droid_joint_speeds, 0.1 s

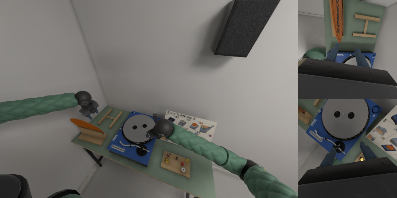R joints 37 29 -65 133 -149 93 -140, 526 55 316, 36 30 -88, 64 -77 0, 75. L joints 64 85 -81 126 62 -76 119, 583 514 354, 20 17 -96, 94 -30 15, 50. Torso joints 933. Base. Head 9 39. Camera 146 19 924, 77 12 -63, 16 -99 0

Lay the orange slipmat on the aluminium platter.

[0.00, 0.00, 0.00, 0.00, 0.01, 0.00, 0.00, 0.32, -0.09, 0.31, 0.03, -0.01, -0.10, 0.15, 0.24, 0.55, -0.001, 0.000, 0.000, 0.00, 0.00, 0.00]
